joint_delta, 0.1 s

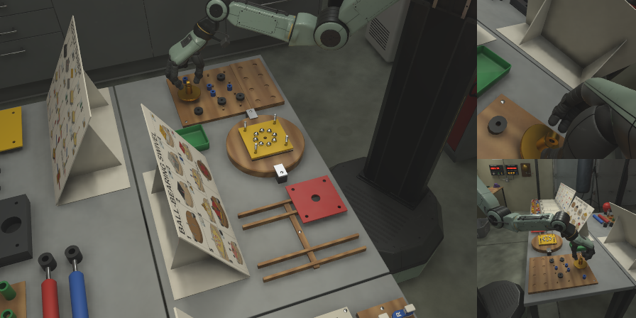R joints 61 33 68 19 -69 -33, 483 -569 72, 0 0 -100, 87 -50 0, 36, tips 20 29 149, 31 84 150, 8 84 149, -14 48 80. Torso joints 710. Base. Camera 1275 382 1071, -49 -45 -75, -67 75 -2

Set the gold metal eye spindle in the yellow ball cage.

R500497474504529490501t500500500i500500500m500500500r500500500 B500500500
